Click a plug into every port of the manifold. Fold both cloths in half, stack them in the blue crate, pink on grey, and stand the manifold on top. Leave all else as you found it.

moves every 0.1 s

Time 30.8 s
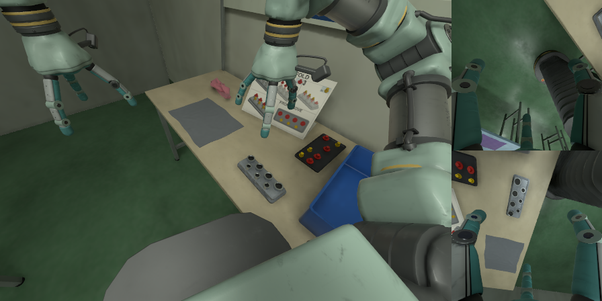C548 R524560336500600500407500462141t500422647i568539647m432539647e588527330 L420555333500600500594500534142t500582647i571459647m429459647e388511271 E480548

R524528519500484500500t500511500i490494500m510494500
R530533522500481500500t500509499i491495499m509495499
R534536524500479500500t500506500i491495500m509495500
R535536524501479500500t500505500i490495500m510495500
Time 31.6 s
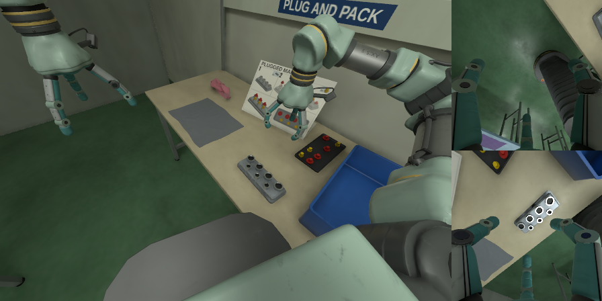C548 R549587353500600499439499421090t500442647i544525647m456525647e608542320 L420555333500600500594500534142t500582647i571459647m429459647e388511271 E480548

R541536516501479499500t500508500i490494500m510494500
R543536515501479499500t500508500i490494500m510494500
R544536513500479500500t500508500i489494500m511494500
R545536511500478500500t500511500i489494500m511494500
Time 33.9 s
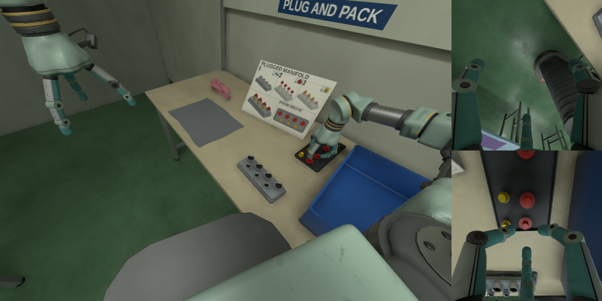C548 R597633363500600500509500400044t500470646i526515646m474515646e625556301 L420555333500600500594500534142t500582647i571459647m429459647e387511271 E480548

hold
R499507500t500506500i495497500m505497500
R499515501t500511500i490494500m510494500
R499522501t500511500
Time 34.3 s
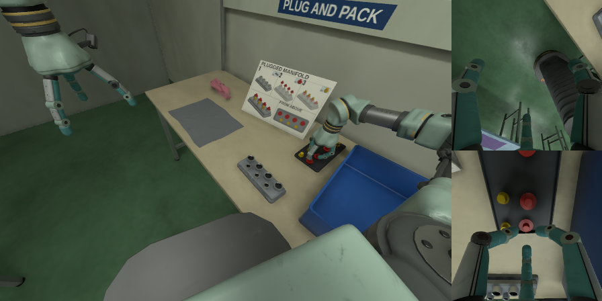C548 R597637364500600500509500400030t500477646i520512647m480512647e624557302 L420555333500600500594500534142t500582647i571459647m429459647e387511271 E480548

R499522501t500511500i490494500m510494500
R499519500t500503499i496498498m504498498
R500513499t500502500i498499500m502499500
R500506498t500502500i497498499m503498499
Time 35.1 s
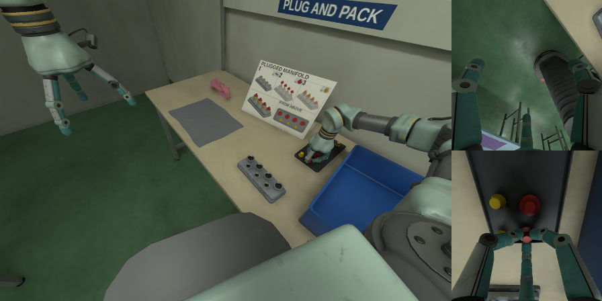C548 R597644364500600500509500400012t500486646i512507646m488507646e623559304 L420555333500600500594500534142t500582647i571459647m429459647e387511271 E480548

R498471499t500512494i486492491m514492491
R494456498t500510495m513493492
R487450495i488493493m512493493
R471458492
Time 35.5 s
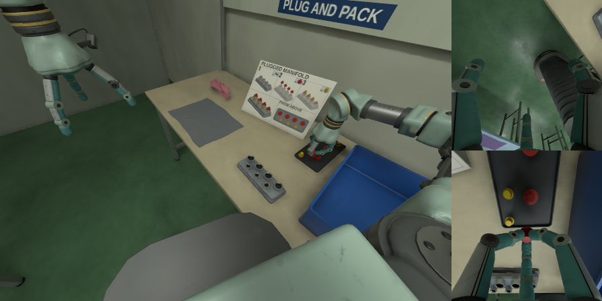C548 R594631364500600500509500400009t500487645i511506645m489506645e625556301 L420555333500600500594500534142t500582647i571459647m429459647e387511271 E480548

R457471489i488493493m512493493e493492512
R446486487e487496520
R442493486e484497523
R441499485
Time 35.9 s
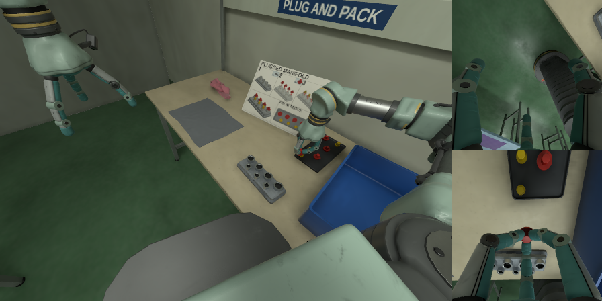C548 R577624360500600500509500400009t500487645i511506645m489506645e621554306 L419555333500600500594500534142t500582647i571459647m429459647e387511271 E480548

R441498485
R442499485
R442499485
R442499485
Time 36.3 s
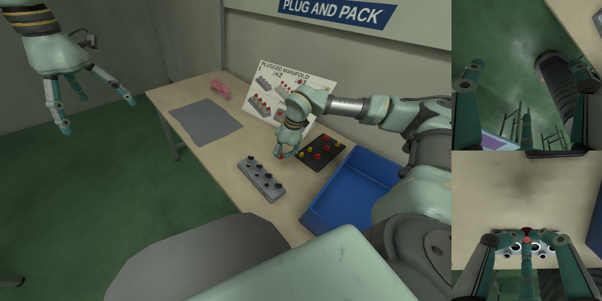C548 R552624354500600500509500400009t500487645i511506645m489506645e613555316 L420555333500600500594500534142t500582647i571459647m429459647e388511271 E480548

R444498486500501500500
R453498488
R465498490
R480499494
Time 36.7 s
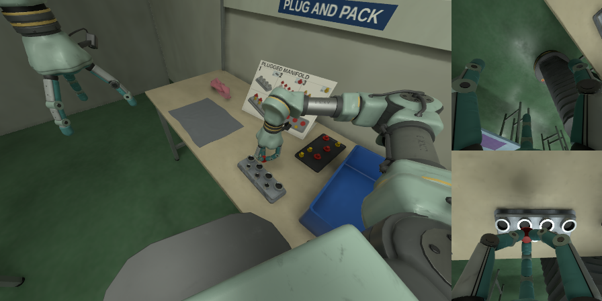C548 R536623350501600500508500400009t500487645i511506645m489506645e602556325 L420555333500600500594500534142t500582647i571459647m429459647e388511271 E480548

hold
hold
hold
hold
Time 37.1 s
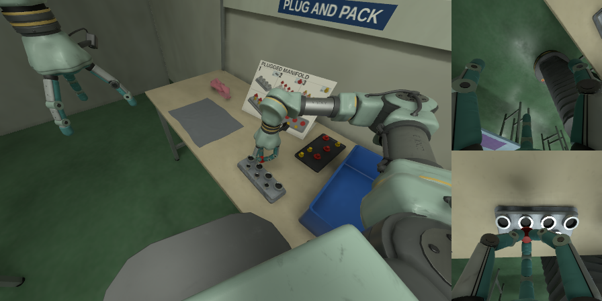C548 R535624350500600500508500400009t500487645i511506645m489506645e601557326 L420555333500600500594500534142t500582647i571459647m429459647e388511271 E480548

hold
hold
R499509499500500501500
R499519500e499506501
R500523500501500501500e498508501
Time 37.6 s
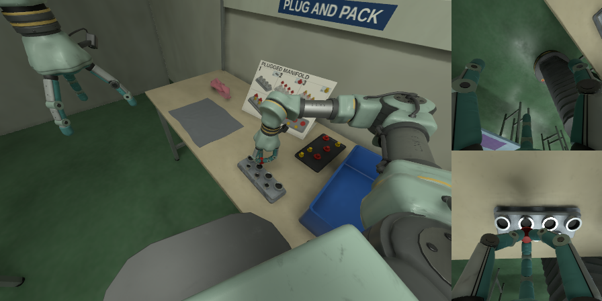C548 R535627350499600500508500400009t500487645i511506645m489506645e601558326 L420555333500600500594500534142t500582647i571459647m429459647e388511271 E480548

R500520501501500501500e498508501
R500516500e499511500
R499515499e498509501
R499513499e495510502
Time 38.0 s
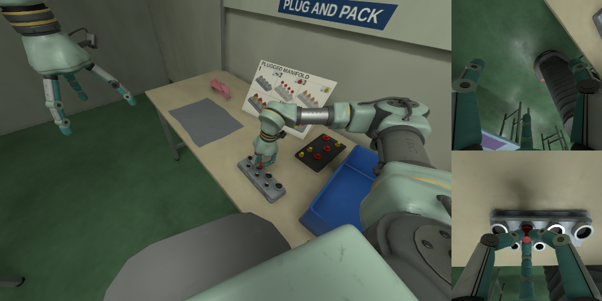C548 R535634351498600500508501400009t500487645i511506645m489506645e600561326 L420555333500600500594500534142t500582647i571459647m429459647e388511271 E480548

R499514500e496508502
R500515500
R500519501
R500519501
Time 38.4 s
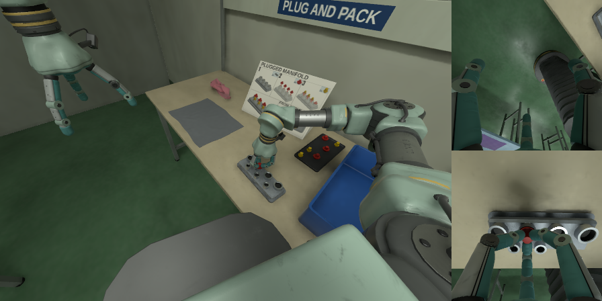C548 R535636352498600502508502400009t500488644i511507644m489507644e600562328 L420555333500600500594500534142t500582647i571459647m429459647e388511273 E480548

R500518501
R500512500
R500506499499499500500
R500499498
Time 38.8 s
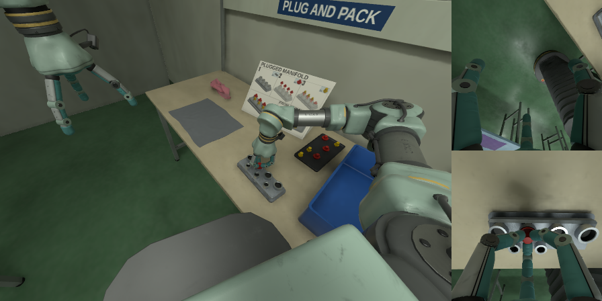C548 R534636353499600501508501400009t500489644i511508644m490508644e599562328 L419555334500600500594500534142t500582647i571459647m429459647e388511273 E480548

R500494497
R500493497
hold
hold
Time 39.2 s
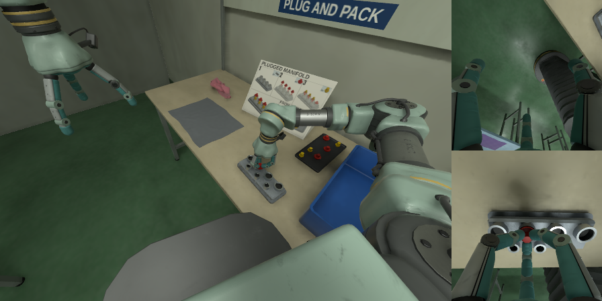C548 R535635350499600500509500400010t500488645i511507645m489507645e600561326 L420555333500600500594500534142t500582647i571459647m429459647e388510271 E480548

hold
hold
R499497499t500507496i491495495m509495495
R499498499t500503499i497498499m503498499
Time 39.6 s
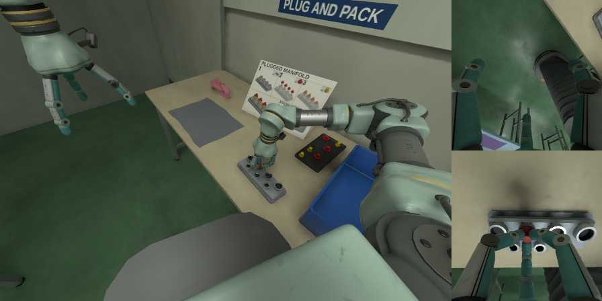C548 R535635350498600501509501400010t500487645i511507645m489507645e600562326 L420555333500600500594500534142t500582647i571459647m429459647e388510271 E480548

Rt500499500i501500500m499500500
R500496499t500498500i502501500m498501500
R501487499t500497499i503502499m497502499
R505478500t500496500i503502500m496502500
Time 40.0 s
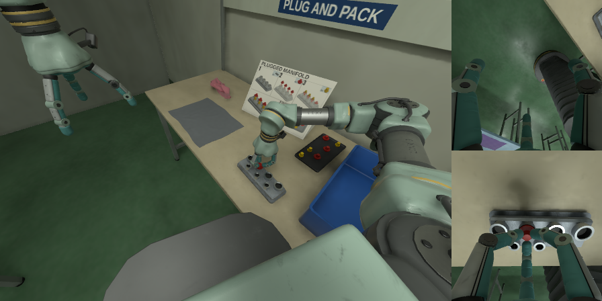C548 R535634351498600501509501400014t500485645i513508645m487508646e601561326 L420555333500600500594500534142t500582647i571459647m429459647e388511271 E480548

R517477503500501500500t500487501i511506501m489506501
R533483507t500487501i511506501m489506501
R546490512500502499500i509505501m491505501
R552496513499502499500
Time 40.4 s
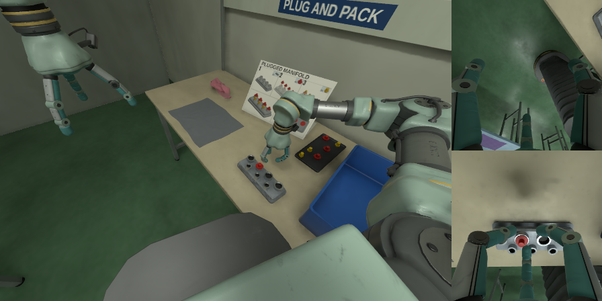C548 R548627354499600501507501400040t500471646i524514646m476514646e608557321 L420555333500600500594500534142t500582647i571459647m429459647e388511271 E480548

R554498514500503499500t500498500
R555499514500503499500i501501500
R554499514
R554500514500502499500
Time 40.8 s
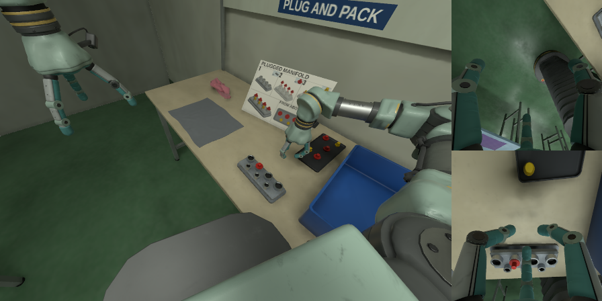C548 R568627360499600500504500400043t500470646i525515647m475514647e617556312 L420555333500600500594500534142t500582647i571459647m429459647e388511271 E480548

R554502514500502500500
R553505514500503500500
R553510514
R551513513500502499500
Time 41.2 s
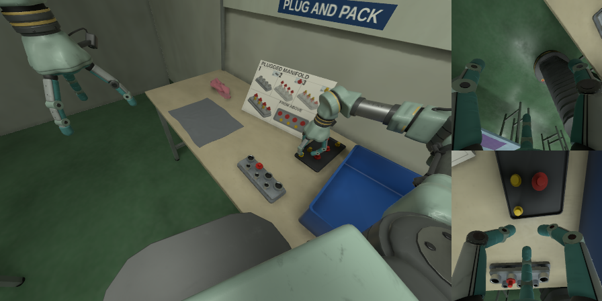C548 R589631366499600500501500400043t500470646i526515647m475514647e622556306 L420555333500600500594500534142t500582647i571459647m429459647e387511271 E480548

R550517513500502499500
R546517512501502499500
R538516509501502499500
R529511507
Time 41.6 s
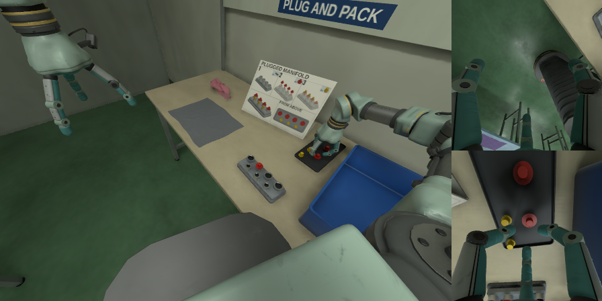C548 R605637371499600500498500400043t500470646i526515647m475514647e622558304 L420555333500600500594500534142t500582647i571459647m429459647e387511271 E480548

R516506503
hold
hold
hold
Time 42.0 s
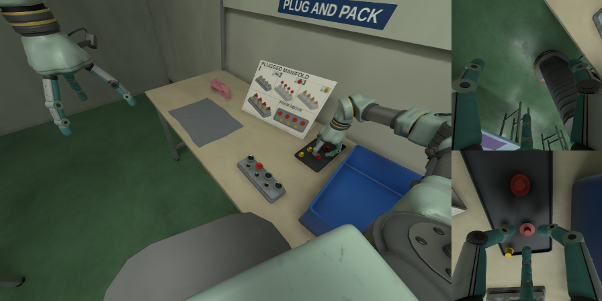C548 R608639371500600500498500400043t500470646i526515647m475514647e622559305 L419555333500600500594500534142t500582647i571459647m429459647e387511271 E480548

R499504498t500503500i497498500m504498500e496499507
R498510498500501499500t500511500i490494500m511494500
R498513498t500511500i490494500
R499511498t500511500i489494500m510494500
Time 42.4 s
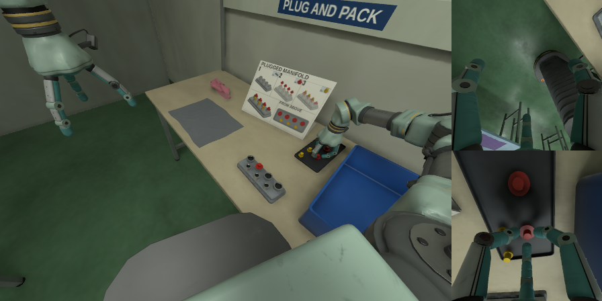C548 R608643371501600500497500400024t500480646i517510647m484510647e621559306 L420555333500600500594500534142t500582647i571459647m429459647e387511271 E480548

R500506498t500504501i495497500m505497500
Rt500504501i496498500m503498500
Rt500502499i497498498m504498498
R499499499t500506497i492495496m509495495
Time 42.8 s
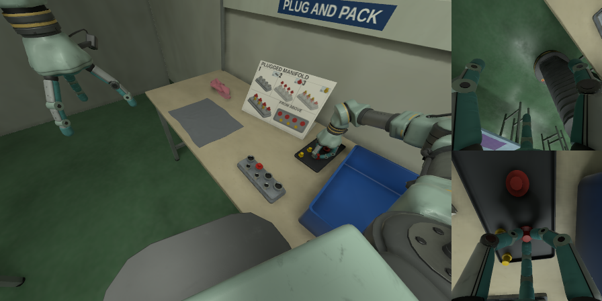C548 R608644371501600500497500400015t500484647i513507646m487508647e621560306 L420555333500600500594500534142t500582647i571459647m429459647e387511271 E480548

Rt500506496i491495495m510494494
R499496499t500505498i493497497m508495496
R499485499t500507496i491496495m510494494
R499471498i490495495m511493493
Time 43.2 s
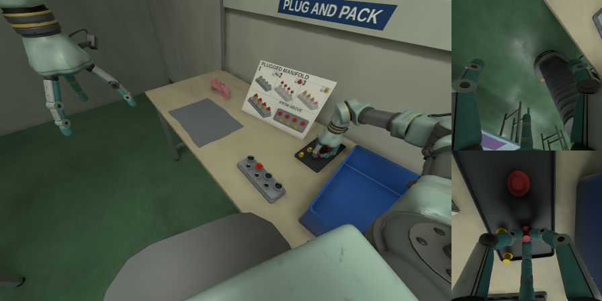C548 R608642371501600500497500400013t500484646i512506645m487507647e621559306 L420555333500600500594500534142t500582647i571459647m429459647e387511271 E480548

R495457496t500508496m512493493
R490451491
R477457483
R466470474t500509496i490495495
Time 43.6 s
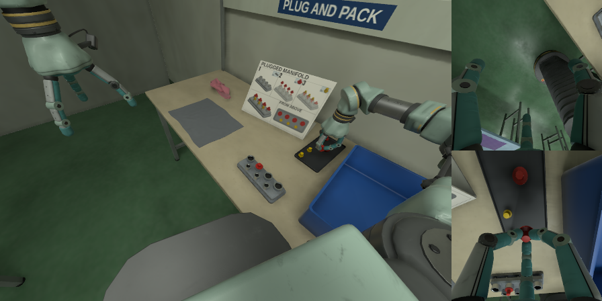C548 R602626367501600500497500400013t500484646i511506645m487507647e624555302 L419555333500600500594500534142t500582647i571459647m429459647e387511271 E480548

R457484467t500510495i489494494m514492492
R455493465t500511495i487493493m516491491
R453498464t500510495i489494494m514492492
R453499464t500509496i490495495m512493493
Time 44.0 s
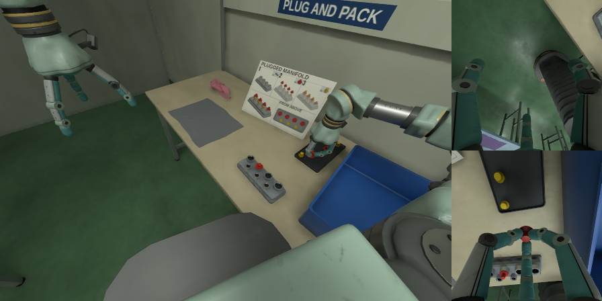C548 R588624356501600500497500400013t500484646i511505645m487507647e627554298 L420555333500600500594500534142t500582647i571459647m429459647e387511271 E480548

R453499464t500508496i491496495
R453499464
R453499464
R453499464
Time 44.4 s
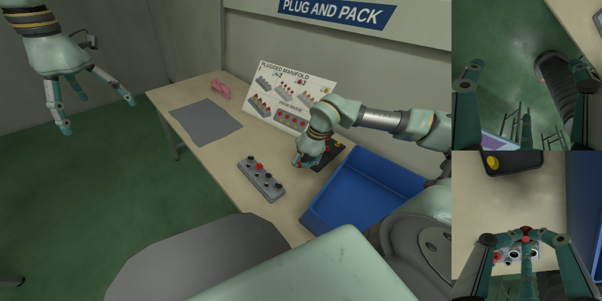C548 R568624342501600500497500400012t500484646i511505645m487507647e625555301 L420555333500600500594500534142t500582647i571459647m429459647e387511271 E480548

R454499465e485501523
R456499466e482500525
R463498471
R472498478
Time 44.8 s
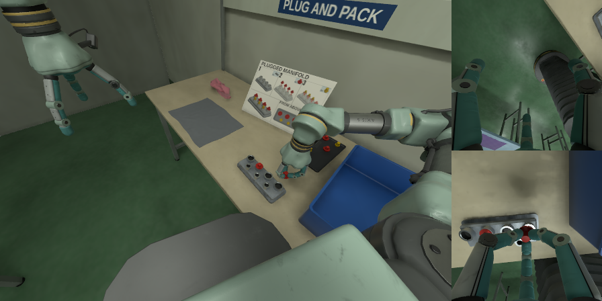C548 R553624330501600500497500400012t500484646i511505645m487507647e620555309 L420555333500600500594500534142t500582647i571459647m429459647e388511271 E480548

R484498487
hold
hold
hold
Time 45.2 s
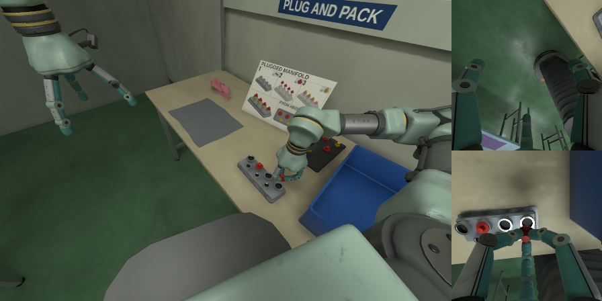C548 R550623328501600500497500400012t500484646i511505645m487507647e617556311 L420555333500600500594500534142t500582647i571459647m429459647e388511271 E480548

hold
R499499499
hold
R498500499
hold
